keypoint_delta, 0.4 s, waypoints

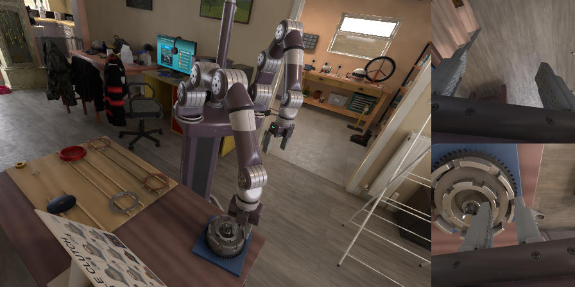R 168 563 409, 7 100 -5, 92 -8 -38, 31. L 325 427 738, 0 100 0, 89 0 46, 94. Base. Camera 665, 8 51 86, 99 -15 0

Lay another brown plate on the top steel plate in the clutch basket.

R463469526496501502504500498 L500500500 B500500500
